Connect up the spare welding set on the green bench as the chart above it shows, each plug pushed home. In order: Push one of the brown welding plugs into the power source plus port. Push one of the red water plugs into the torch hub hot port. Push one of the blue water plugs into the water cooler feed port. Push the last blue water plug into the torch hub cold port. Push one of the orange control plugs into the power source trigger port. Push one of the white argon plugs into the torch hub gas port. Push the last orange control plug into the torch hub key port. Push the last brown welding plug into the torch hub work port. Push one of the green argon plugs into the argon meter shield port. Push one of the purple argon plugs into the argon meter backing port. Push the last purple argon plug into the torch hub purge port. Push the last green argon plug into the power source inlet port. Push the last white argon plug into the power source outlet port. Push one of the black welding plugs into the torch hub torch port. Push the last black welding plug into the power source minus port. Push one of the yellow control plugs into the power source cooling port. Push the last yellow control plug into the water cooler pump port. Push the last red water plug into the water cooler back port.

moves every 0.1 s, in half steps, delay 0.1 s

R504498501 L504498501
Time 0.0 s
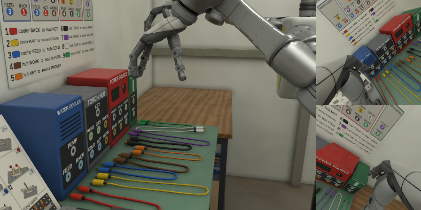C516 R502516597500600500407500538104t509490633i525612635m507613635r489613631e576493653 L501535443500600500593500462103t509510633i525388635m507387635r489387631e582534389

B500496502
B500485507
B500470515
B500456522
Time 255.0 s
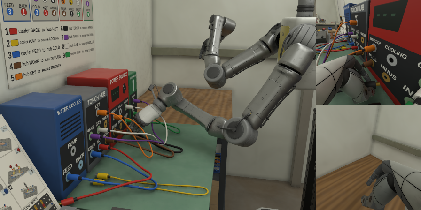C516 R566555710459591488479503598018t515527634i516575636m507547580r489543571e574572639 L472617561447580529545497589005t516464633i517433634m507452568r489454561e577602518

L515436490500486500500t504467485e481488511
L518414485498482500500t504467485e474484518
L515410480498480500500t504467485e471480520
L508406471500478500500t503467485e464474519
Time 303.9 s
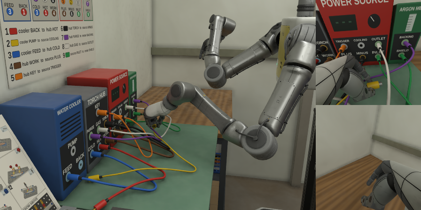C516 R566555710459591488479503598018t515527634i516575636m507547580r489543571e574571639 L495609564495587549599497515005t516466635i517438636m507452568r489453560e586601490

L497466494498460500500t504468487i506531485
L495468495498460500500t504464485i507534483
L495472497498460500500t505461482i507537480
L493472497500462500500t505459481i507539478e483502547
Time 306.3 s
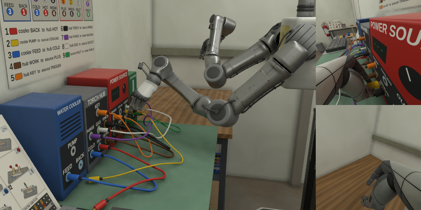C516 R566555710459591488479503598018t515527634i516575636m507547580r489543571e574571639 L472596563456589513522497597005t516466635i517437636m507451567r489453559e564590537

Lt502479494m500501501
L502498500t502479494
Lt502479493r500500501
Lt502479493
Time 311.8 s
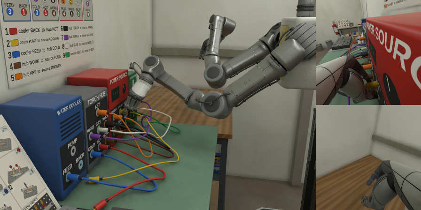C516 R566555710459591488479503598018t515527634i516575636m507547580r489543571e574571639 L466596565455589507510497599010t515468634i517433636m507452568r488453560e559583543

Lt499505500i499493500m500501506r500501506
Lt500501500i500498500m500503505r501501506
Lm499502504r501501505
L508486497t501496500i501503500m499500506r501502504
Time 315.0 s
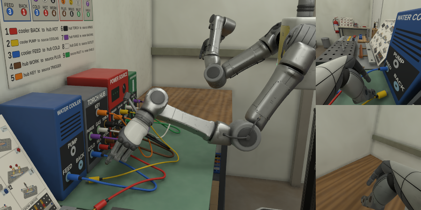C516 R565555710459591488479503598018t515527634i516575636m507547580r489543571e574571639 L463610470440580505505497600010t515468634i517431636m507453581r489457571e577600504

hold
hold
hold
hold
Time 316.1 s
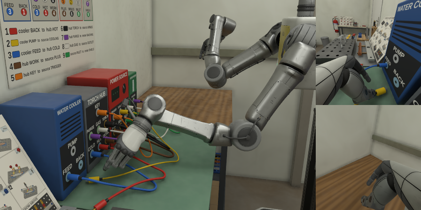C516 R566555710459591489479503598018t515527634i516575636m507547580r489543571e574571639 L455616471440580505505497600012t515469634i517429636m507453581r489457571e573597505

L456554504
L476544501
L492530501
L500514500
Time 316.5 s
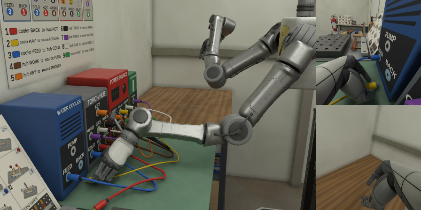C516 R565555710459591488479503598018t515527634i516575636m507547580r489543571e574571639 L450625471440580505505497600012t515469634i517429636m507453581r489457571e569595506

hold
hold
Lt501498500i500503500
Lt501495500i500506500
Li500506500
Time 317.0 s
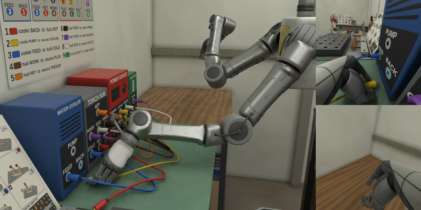C516 R566555710459591488479503598018t515527634i516575636m507547580r489543571e574571639 L450625471440580505505497600011t515469634i517430636m507453581r489457571e569595506

Lt501495500i500507500
Lt500499499i500503499
Lt501485495i502516494m500500498r500500498
Lt503472489i505528487m500500496r500500497
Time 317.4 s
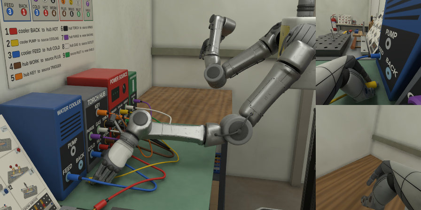C516 R566555710459591488479503598018t515527634i516575636m507547580r489543571e574571639 L450625471440580505505497600006t516466634i517435636m507453580r489457571e569595506

L502498502t503470488i505527487r500500497
Lt502479493i503519493m500500497r500500497
Lt501483495i501516494m500500497r500500497
Lt501483495m500500497r500500497
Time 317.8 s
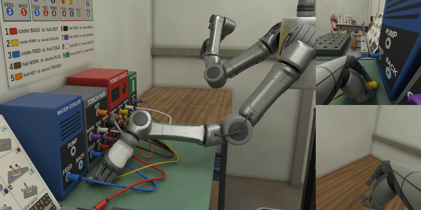C516 R565555710459591488479503598018t515527634i516575636m507547580r489543571e574571639 L450625471440580505505497600004t516465634i517436635m507453576r489456567e569595506

Lt502483495m500500497r500499497
Lt502483494m500500497r500499497
L504494501t502483494m500500497r500499497
L512472500t502483494m500500497r500499497
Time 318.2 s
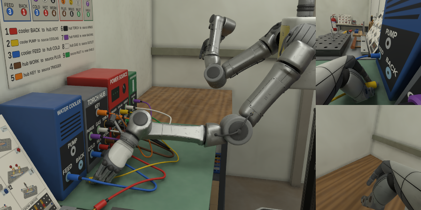C516 R565555710459591488479503598018t515527634i516575636m507547580r489543571e574571639 L450625471440580505505497600004t516465634i517436635m507453572r489455563e569595506

L520444497t502483495m500500497
L520422483500508498500t501481494i503518493m500500497r500499498e501496476
L513410466499514496500t502477492i504522491m500499498r500499499e492486461
L502404455499518496500t503474490i505525489e481474454
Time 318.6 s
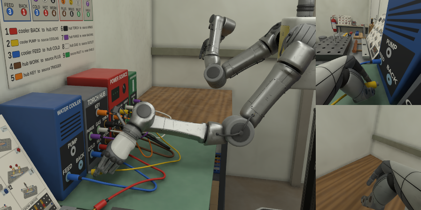C516 R565555710459591488479503598018t515527634i516575636m507547580r489543571e574571639 L454614469441580507508497600004t516465634i517436635m507452569r489454560e570595501

L490408457499520496500t502475491i504524490m500499499
L475432469499516496500t502479493i504520492
L465458483500512498500t501484495i500516494
L475480496t502481493i494520491
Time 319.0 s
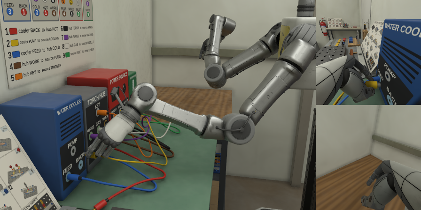C516 R566555710459591489479503598018t515527634i516575636m507547580r489543571e574571639 L450598462444582514520497598003t516464634i524436636m507451568r489454560e564587495

Lt503477491i500524489
Lt503477492i503522491
Lt502484495i499516494
Lt503484495i495516493
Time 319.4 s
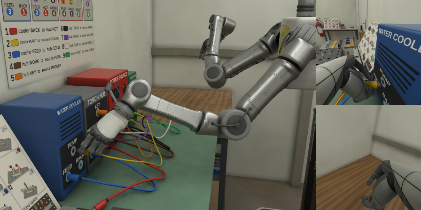C516 R565555710459591489479503598018t515527634i516575636m507547580r489543571e574571639 L448597461444582515522497598004t516464634i522436636m507451567r489454560e563586495

Li500516494
hold
hold
L492496503
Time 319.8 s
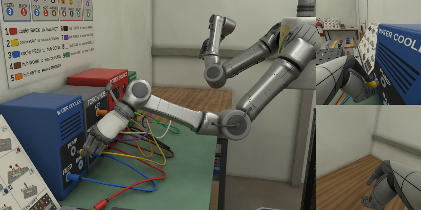C516 R565555710459591489479503598018t515527634i516575636m507547580r489543571e574571639 L448597461444582515522497598005t516465634i517436635m507451567r489454560e563586495

L484494504
L484494504
L488494504
L492496503
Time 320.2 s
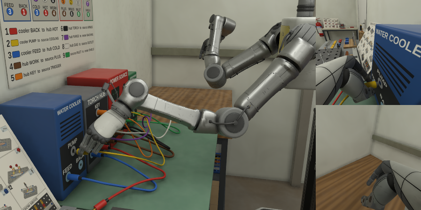C516 R565555710459591488479503598018t515527634i516575636m507547580r489543571e574572639 L444597462445582515522497598005t516465634i517436635m507451567r489454560e560584496

L494494503
Lt504481493i503518493
Lt504477492i504521492
L498498502t505474490i505525489
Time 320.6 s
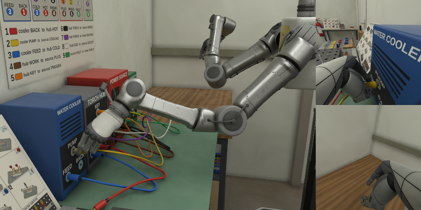C516 R566555710459591489479503598018t515527634i516575636m507547580r489543571e574571639 L444596462444582515522497598004t516465634i517436635m507451567r489454560e560583496

L498498502t505471488i505528487
Lt506466484i507533483
L504500499t506464483i507534482
L508502499t506464483
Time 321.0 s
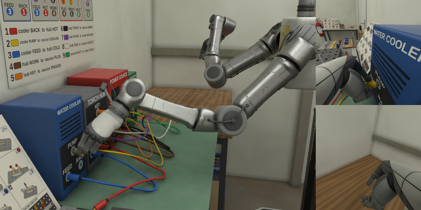C516 R566555710459591488479503598018t515527634i516575636m507547580r489543571e574572639 L444596462444582515522497598004t516464634i517436635m507451567r489454560e560583496

L506502499t506465483
L500498500t504472488i505528487
L494496503t504480493i504521492m500500499r500499499
L492494503t503482494i502518493
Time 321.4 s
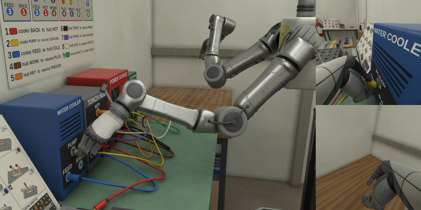C516 R566555710459591489479503598018t515527634i516575636m507547580r489543571e574571639 L444597461445582515522497598004t516464634i518436635m507451567r489454560e560583496

Lt504478492i503522491
Lt504474490i503525489m500500501
L497498505t505471488i505528487r500500501
Lt505467486i502531484
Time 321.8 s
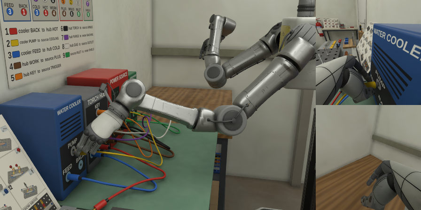C516 R566555710459591488479503598018t515527634i516575636m507547580r489543571e574572639 L443597461445582515522497598004t516464634i523436636m507451567r489453559e560583496

Lt506464483i501535481
Lt507464483i505534482
Lt507464483
L504498501500492502500t507464483i506533483
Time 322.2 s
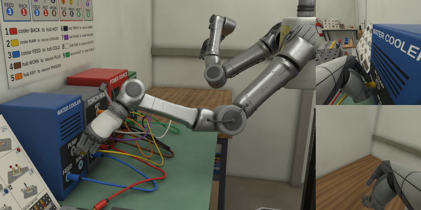C516 R566555710459591488479503598018t515527634i516575636m507547580r489543571e574572639 L443597462444582515522497598004t516464634i517437635m507451568r489453560e559583496

L514500502501480504500
L519500503501478504500t506467485i506531485
Lt506473489i505526489
L506494501500496502500t505474490i504525489
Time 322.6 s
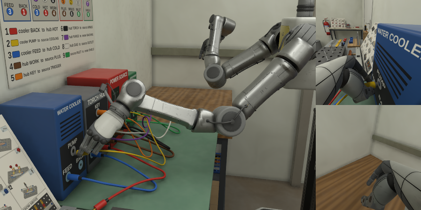C516 R565555710459591489479503598018t515527634i516575636m507547580r489543571e574572639 L445597462441580509510497599004t516464634i517436635m507451568r489453560e560585499

Lt504482494i503517494m500500499r500500499
Lt504484495i502516494
Lt504484495
Lt505483495
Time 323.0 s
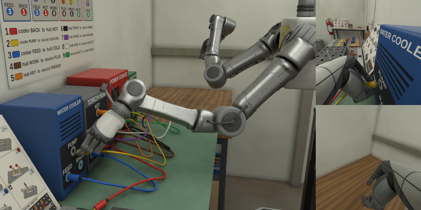C516 R565555710459591489479503598018t515527634i516575636m507547580r489543571e574571639 L445597462441580508510497599005t516465634i517436635m507451567r489453559e560585499

Lt505483494m500500501r500500501
L501492506t505483494
L499488508t505483494
L497490508t505483495
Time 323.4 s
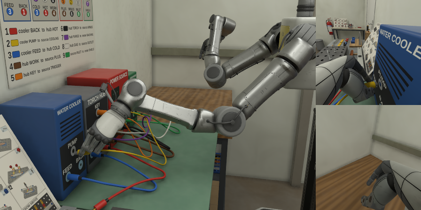C516 R565555710459591489479503598018t515527634i516575636m507547580r489543571e574571639 L445596462441580509510497599005t516465634i517435635m507451567r489453560e560584499

L495494505
L492496503
L494496503
hold
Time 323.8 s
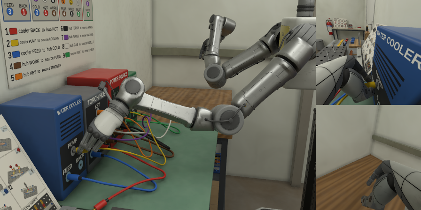C516 R565555710459591488479503598018t515527634i516575636m507547580r489543571e574571639 L443596463441580509510497599005t516465634i517436635m507451567r489453560e558583500

L498498502t505479493i504519493
Li503519493
Lt505479493
L500496502500500500500t505476491i503523490
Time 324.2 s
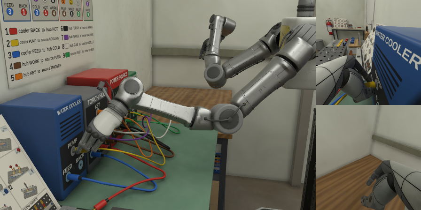C516 R566555710459591488479503598018t515527634i516575636m507547580r489543571e574571639 L443596463441580508510497599004t516464634i517436635m507451568r489453560e558583500

Lt505474490i504525490
Lt506469487i506529486
L496498501t507465484i505535482
L491498505t505462481i500539477
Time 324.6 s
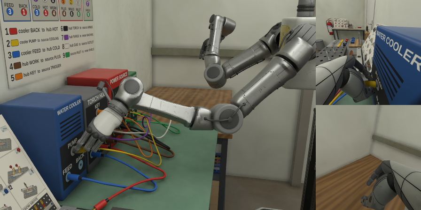C516 R565555710459591489479503598018t515527634i516575636m507547580r489543571e574572639 L443596463441580508510497599003t516463634i522435636m507451568r489453560e558582500

L488498504t505461480i506540477
L484500502t505461480i508539478
L480500503t505461480
L479500505t505461480
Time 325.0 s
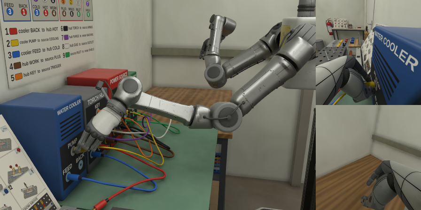C516 R566555710459590488479503598018t515527634i516575636m507547580r489543571e574572639 L442596463442581508510497599003t516463634i517436635m507451568r489453560e556581500

Lt505461480
Lt505461480
L488502502t505461480
L494500501t505461480
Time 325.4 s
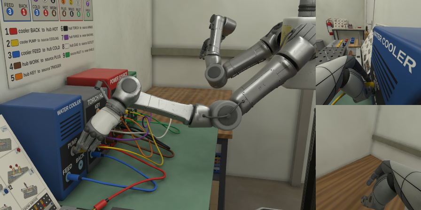C516 R566555710459591488479503598018t515527634i516575636m507547580r489543571e574572639 L441596463442581508509497600003t516463634i517436635m507451568r489453560e556580500

L496500501t505461480
Lt505461480
Lt505461480
Lt505461480
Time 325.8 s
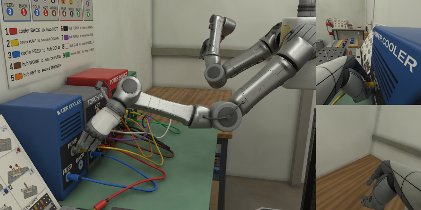C516 R566555710459591488479503598018t515527634i516575636m507547580r489543571e574572639 L441596463441581508510497599003t516463634i517436635m507451568r489453560e556581500

Lt505461480
L496502503t505461480
L498504500t505461480
Lt505461480
L496504501t505461480
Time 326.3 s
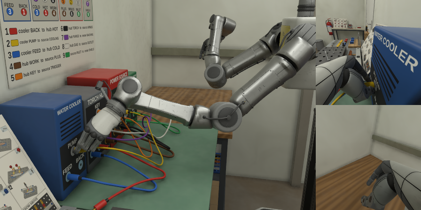C516 R566555710459591488479503598018t515527634i516575636m507547580r489543571e574572639 L442596463441580508510497599003t516463634i517436635m507451568r489453560e557581500

L488504504t505461480
L482504505t505461480
L477502505t505461480
L475504506t505461480
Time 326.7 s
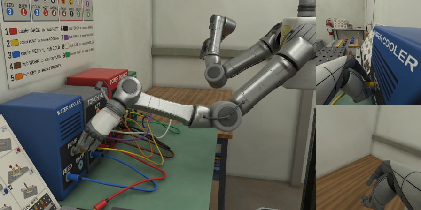C516 R566555710459590488479503598018t515527634i516575636m507547580r489543571e574572639 L441596463441581508510497599003t516463634i517436635m507451568r489453560e556580500

L475504506t505461480
L482504505t505461480
L490502501t505461480
L496504501t505461480
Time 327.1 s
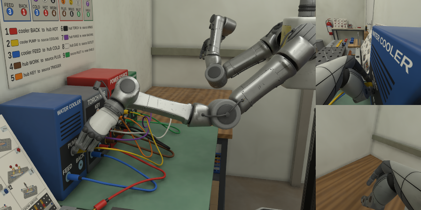C516 R566555710459590488479503598018t515527634i516575636m507547580r489543571e574572639 L440596463442581508510497599003t516463634i517436635m507451568r489453560e555579501

L498504500t505461480
Lt505461480
L494502503t505461481
Lt505461481
